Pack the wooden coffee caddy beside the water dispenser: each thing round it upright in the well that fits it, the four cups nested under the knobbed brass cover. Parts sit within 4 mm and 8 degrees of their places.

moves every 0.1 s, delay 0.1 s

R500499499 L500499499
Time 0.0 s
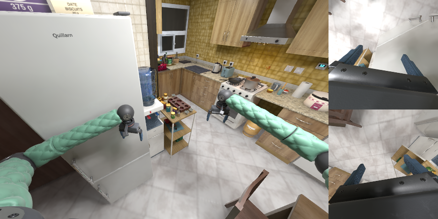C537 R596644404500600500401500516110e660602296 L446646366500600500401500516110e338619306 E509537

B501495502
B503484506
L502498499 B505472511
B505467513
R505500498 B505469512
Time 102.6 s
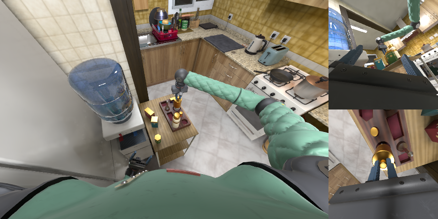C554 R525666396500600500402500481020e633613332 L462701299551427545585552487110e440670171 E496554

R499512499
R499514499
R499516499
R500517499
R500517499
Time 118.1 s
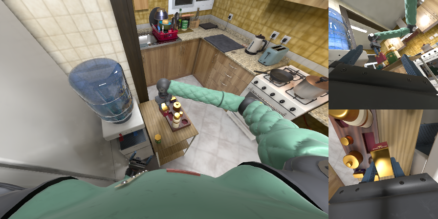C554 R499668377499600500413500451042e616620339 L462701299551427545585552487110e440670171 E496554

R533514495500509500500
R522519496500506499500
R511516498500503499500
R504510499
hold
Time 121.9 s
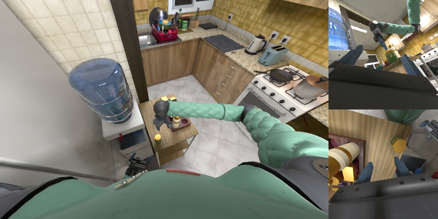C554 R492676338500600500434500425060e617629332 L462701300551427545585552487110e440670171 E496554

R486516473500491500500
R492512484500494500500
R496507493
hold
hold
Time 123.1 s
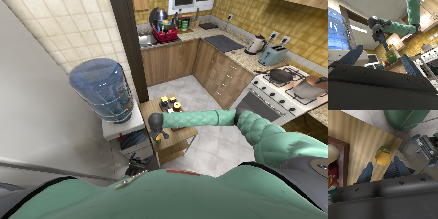C554 R486686326500600500446500416060e611634332 L462701300551427545585552487110e440670172 E496554

R500524499
R500521499
R500513499
R500505499
hold
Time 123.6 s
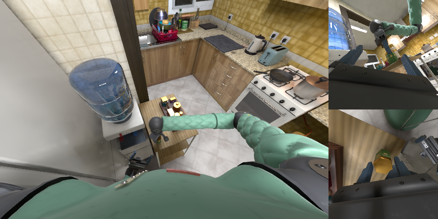C554 R486696326500600500446500416060e611637328 L462701300551427545585552487110e440670172 E496554

hold
R499499499500500500460
R499499499500500500460
R499499499500500500460
R500499499500500500460
R500499499500500500490
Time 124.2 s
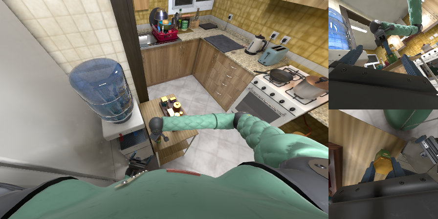C554 R486696326500600500446500416044e611637328 L462701300551427545585552487110e440671172 E496554

R500499499500500500490
R500499500500500500490
hold
hold
R499499499
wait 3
R500493499
R502486500500499500500
R506474503500497500500
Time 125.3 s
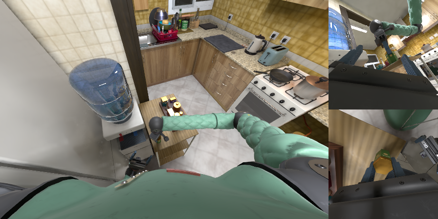C554 R486694326500600500446500416044e611637328 L462701300551427545585552487110e440670172 E496554

R511464507500494500500e511479514
R517456512500491500500e517470516
R522454515500489500500e522466515
R524453516500487500500
R525455515500487499500
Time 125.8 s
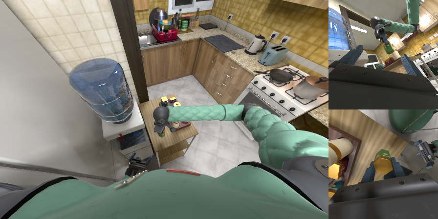C554 R494675332499600500458500409044e618626334 L462701300551427545585552487110e440670171 E496554

R525454516500487499500
R524454517500487500500
R524456517500487500500
R525459517500487500500
R527468518500486500500
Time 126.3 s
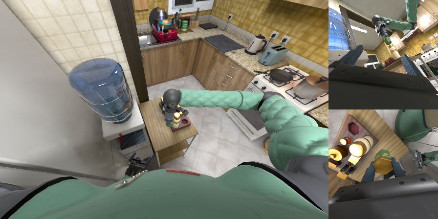C554 R508652341499600500481500402044e631608338 L462701300551427545585552487110e440670171 E496554

R530478520500484500500
R533487523500482499500
R535495524500481499500
R535499524501482500500
R534502523501483500500e527480481
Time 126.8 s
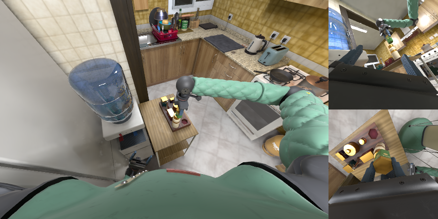C554 R523644351500600499509499400044e646593332 L462701300551427545585552487110e440670171 E496554

R529510520501485500500
R522521515500487499500
R515536510500491499500
R509545506500495500500
R506551503500497500500
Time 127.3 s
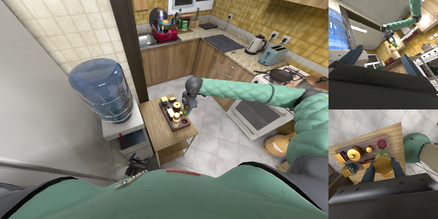C554 R536654361500600500533500406044e655589324 L461701300551427545585552487110e440671172 E496554

R505550502501497500500
R503545502e497515496
R502538501500498500500e496512498
R501524500500499500500e497508499
R500512499
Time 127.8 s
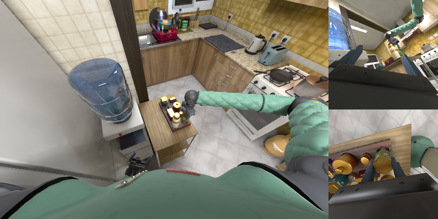C554 R539680363500600499538500408044e654598321 L461701300551427545585552487110e440671171 E496554

R500504499
hold
hold
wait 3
R498498499
hold
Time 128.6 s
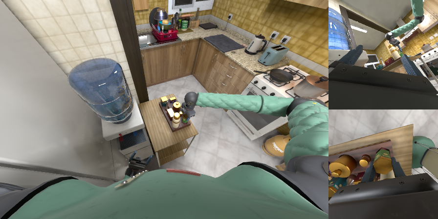C554 R539682363500600500538500407044e654599320 L461701300551427545585552487110e440670171 E496554

hold
hold
R499500498
R498502498
R498506499
R499508499
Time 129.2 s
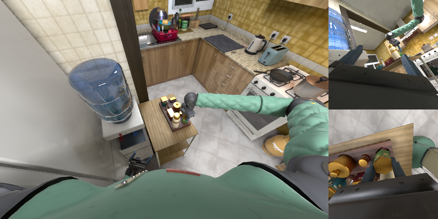C554 R539683363500600500538500407044e654600321 L461701300551427545585552487110e440670171 E496554

R499510499
R499511499
R499514499
R499515499
R499510499
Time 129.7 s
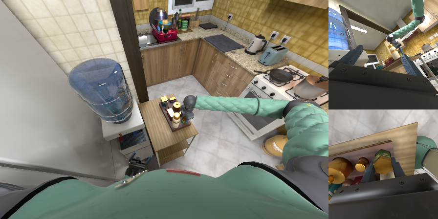C554 R539690363500600500538500407044e652602320 L461701300551427545585552487110e440670171 E496554

R499506499501499500510
R499502499501499500508
R499500499500500500500
hold
hold
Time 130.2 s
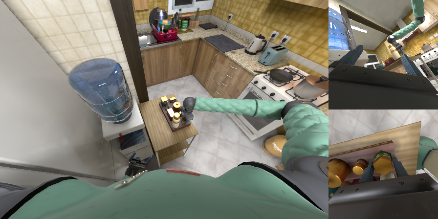C554 R539693363500600500538500408052e652604320 L461701300551427545585552487110e440670171 E496554

hold
R499493499
R499486499
R498474501
R497464505500500500540
R495457510500500500540
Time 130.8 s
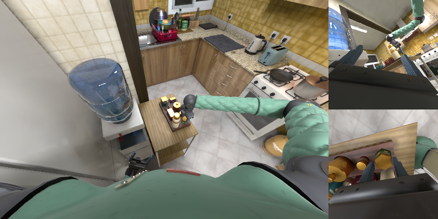C554 R539686363500600500538500408052e653602320 L461701300551427545585552487110e440670171 E496554

R494453514500500500540e498481513
R493452516500500500540e496480515
R492452518500500500526
R492453518
R493458516
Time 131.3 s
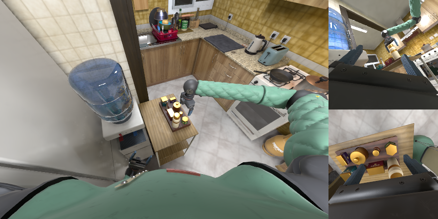C554 R536665371499600500538500408109e652593326 L461701300551427545585552487110e440670171 E496554

R494468512
R496478508
R498490502
R499495500
hold
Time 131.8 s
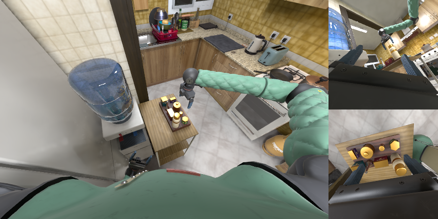C554 R534651376500600500538500408110e650588330 L461701300551427545585552487110e440670171 E496554

hold
hold
hold
hold
hold
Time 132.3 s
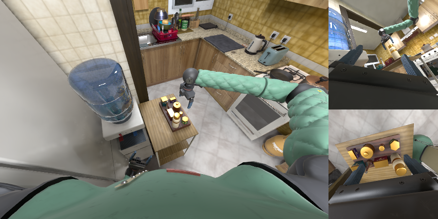C554 R534651376500600500538500408110e650588330 L461701300551427545585552487110e440670171 E496554

hold
hold
hold
hold
hold
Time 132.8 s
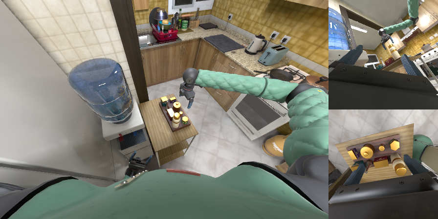C554 R534651376500600500538500408110e650588330 L461701300551427545585552487110e440670171 E496554

done
